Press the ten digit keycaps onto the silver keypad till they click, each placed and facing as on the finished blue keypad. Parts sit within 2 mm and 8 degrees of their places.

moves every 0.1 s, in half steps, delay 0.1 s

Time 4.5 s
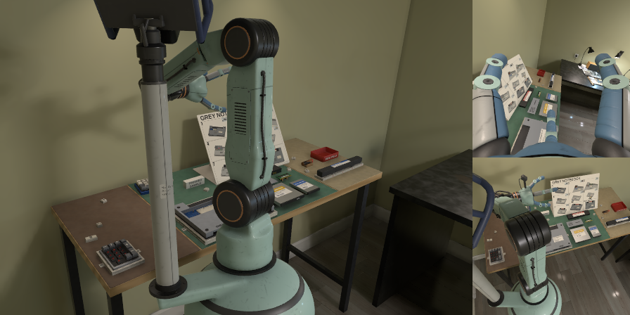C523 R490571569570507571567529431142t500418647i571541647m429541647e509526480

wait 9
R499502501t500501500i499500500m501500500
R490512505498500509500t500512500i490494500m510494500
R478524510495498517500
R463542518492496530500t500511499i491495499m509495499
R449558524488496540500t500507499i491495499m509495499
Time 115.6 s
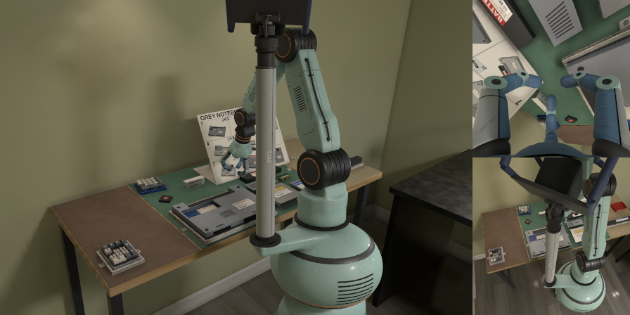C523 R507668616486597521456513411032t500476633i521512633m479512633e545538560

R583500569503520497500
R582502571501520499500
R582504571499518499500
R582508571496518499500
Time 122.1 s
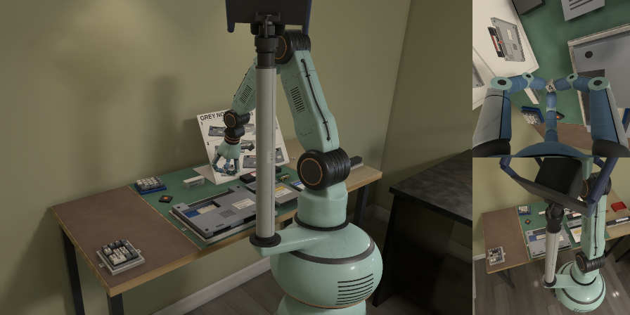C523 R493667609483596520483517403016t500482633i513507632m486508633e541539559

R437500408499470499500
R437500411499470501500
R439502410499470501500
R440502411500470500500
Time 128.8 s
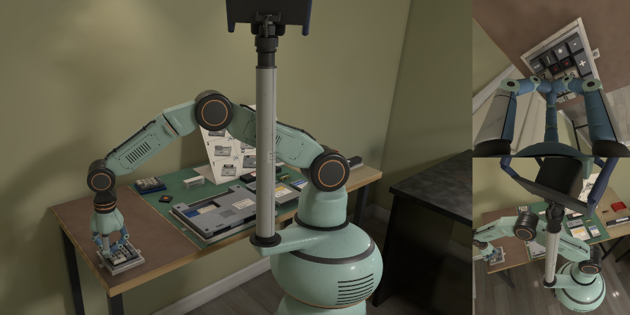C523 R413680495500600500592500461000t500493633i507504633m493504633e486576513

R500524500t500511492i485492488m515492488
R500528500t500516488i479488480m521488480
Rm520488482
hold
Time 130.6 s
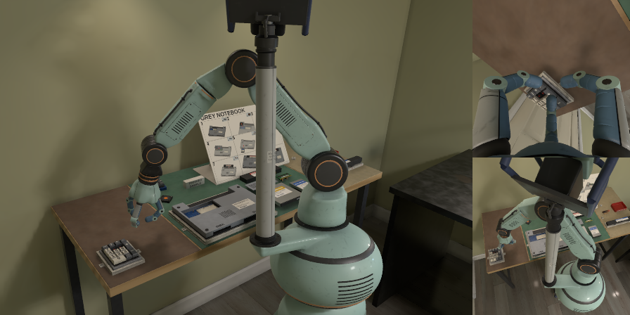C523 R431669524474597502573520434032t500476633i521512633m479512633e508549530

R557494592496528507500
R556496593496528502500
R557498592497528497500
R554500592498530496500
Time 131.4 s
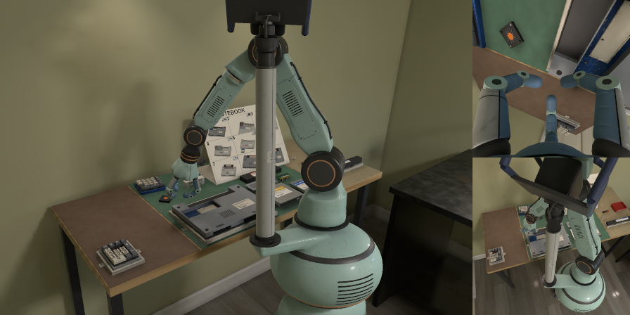C523 R456668564473596509537519409032t500476633i521512633m479512633e526540546

R556500590500530497500
R556500590501530499500
R560500589501530499500
R568500586500530500500
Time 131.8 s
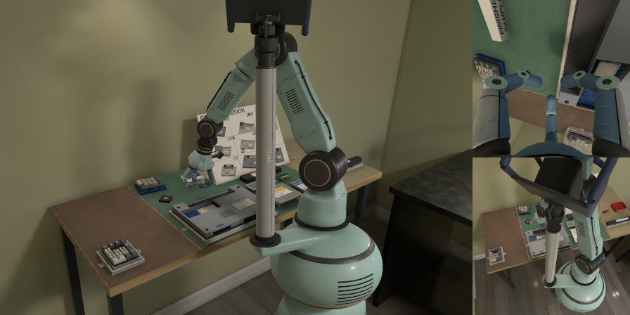C523 R469668585477596514516518403032t500476633i521512633m479512633e532539552

R574500580500530500500
R578498572499528499500
R584498568500530497500
R590500562500530497500
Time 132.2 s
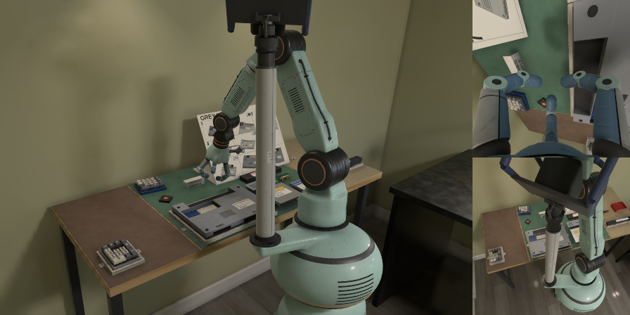C523 R485668602480596518494517402032t500476633i521512633m479512633e538539558

R591502557499530499500
R594500557499530499500
R595500556501530499500
R594500554501528499500
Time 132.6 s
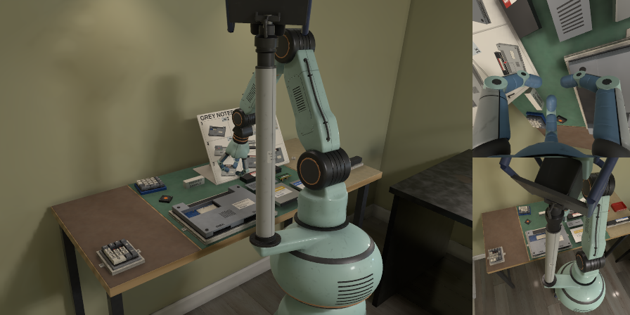C523 R505668615485597520471515405032t500476633i521512633m479512633e545538561

R594500554501528499500
R595500556501530499500
R592500556500530500500
R591502555500530500500
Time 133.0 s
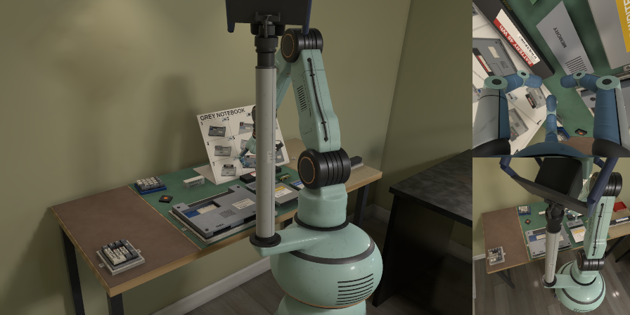C523 R526668628490597524451516414032t500476633i521512633m479512633e552538564

R594504554499528499500
R595508556494528500500
R595510556492530500500
R592512556489528501500
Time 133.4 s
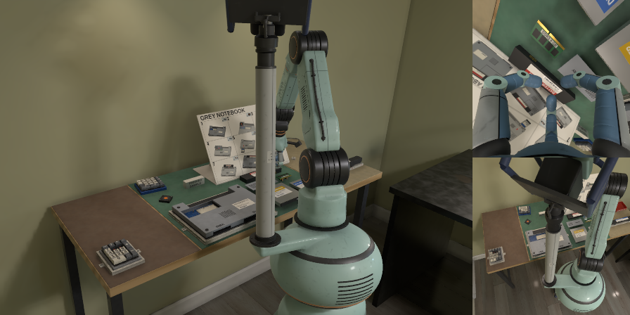C523 R546668640494597523433513427032t500476633i521512633m479512633e558541571

R592514556486528501500
R592516556483530498500
R592518556481530497500
R586520553481526497500
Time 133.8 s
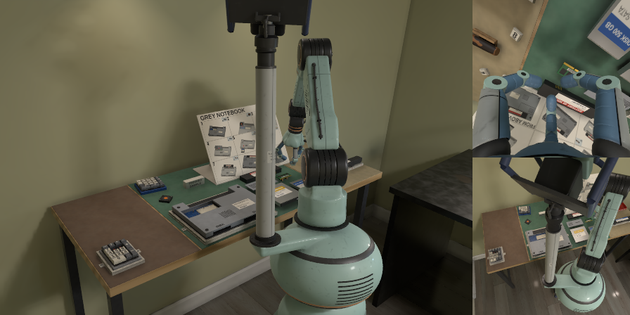C523 R564671650496599515420506440032t500476633i521512633m479512633e566548582

R576522547483524498500
R554524533489518498500
R529524518494510497500
R510516507
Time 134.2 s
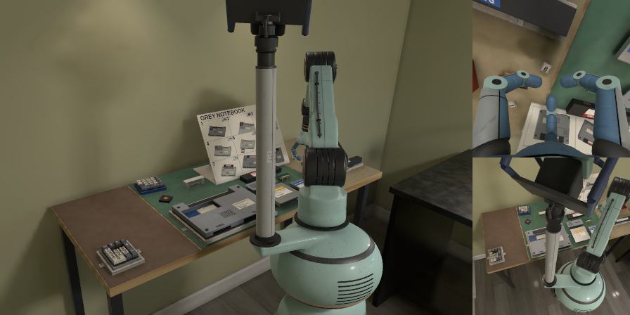C523 R583676661499600500410499457032t500476633i521512633m479512633e573560594

hold
hold
hold
hold
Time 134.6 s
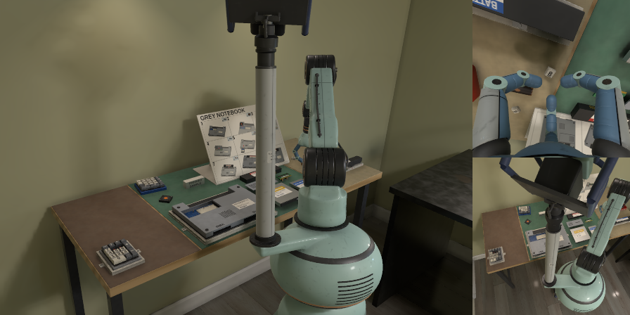C523 R585678662500600500409500458032t500476633i521512633m479512633e574562595

R503512500
R506526500
R504534498
R504536498
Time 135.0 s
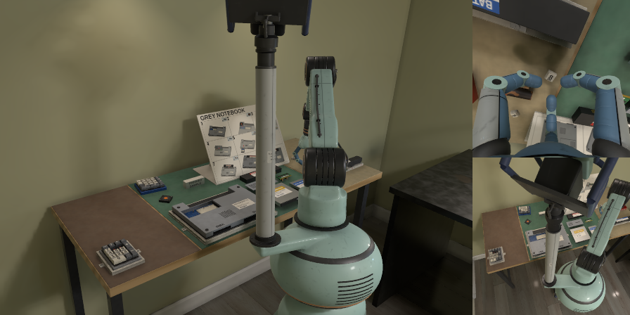C523 R585682662500600500409500458032t500476633i521512633m479512633e574563596

R501530499
R500522500
R500514500
hold
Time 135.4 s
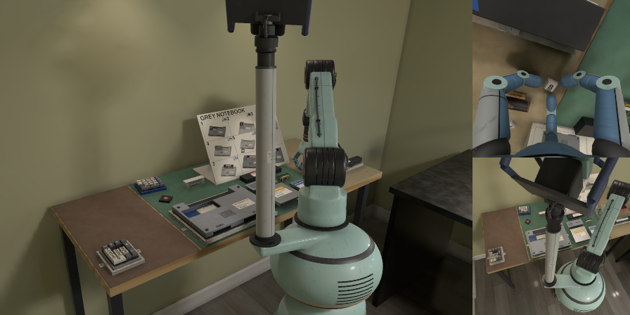C523 R586688662500600500409500458032t500476633i521512633m479512633e575567599

hold
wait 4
Rt500506500i495497500m504497500
hold
Rm504497500
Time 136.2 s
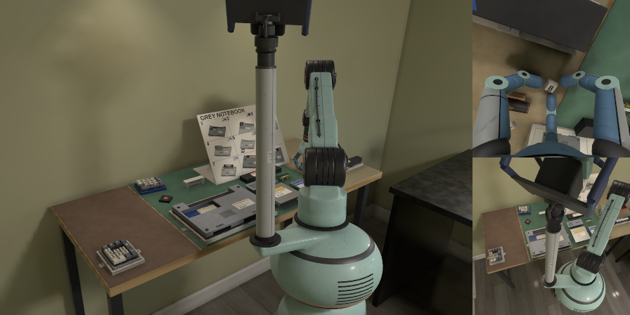C523 R586688662500600500409500458028t500479633i519511633m481511633e575567599

Rt500504500i495497500m504498500
Ri495497500m504498500
Rt500504500i495497500m504498500
Rt500504500i495497500m504497500
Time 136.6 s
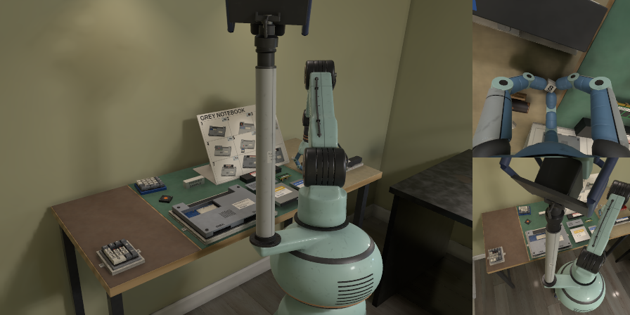C523 R586688662500600500409500458017t500483633i514508633m485509633e575567599

R500498500t500500499i498499499m501499499
R499482499501502501500t500502498i495498496m504498497
R493464496503504500500t500503497i494497495m506497496
R468450485507512501500t500503498m506498496
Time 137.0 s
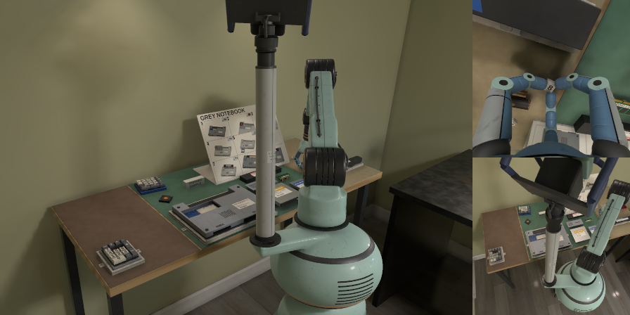C523 R585685662500600501409500459016t500484633i513507634m485508633e575566598

R440446471513522504500
R419454459516530506500
R408466452517536508500
R402472450516538509500
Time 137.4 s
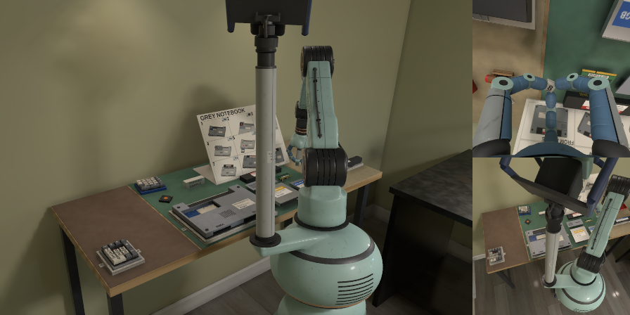C523 R571675655498599511403501477016t500484633i513507633m485508633e569554588

R404474451515536511500
R403478453513536512500
R401482451509536514500
R401486451505536515500
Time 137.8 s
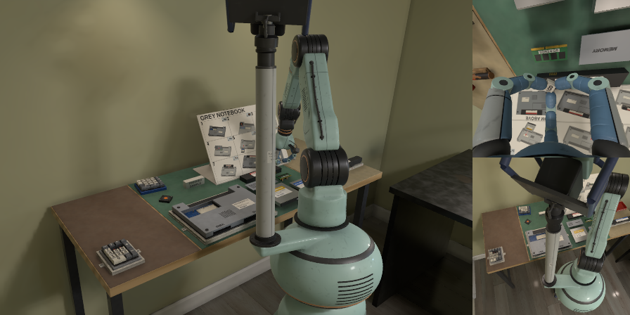C523 R550670644496597523400494504016t500484633i513507633m485508633e560544576

R401490451501536517500
R400494453498536517500
R398498452495536517500
R400498450492538517500
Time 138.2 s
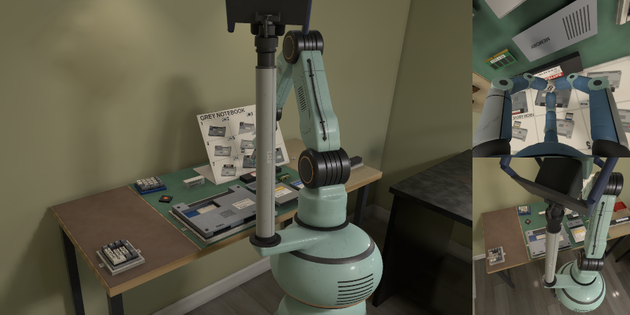C523 R528668634491596526406483531016t500484633i513507633m485508633e553540568

R404500446491538519500
R406500443490536518500
R409500437488536516500
R414500428489538515500
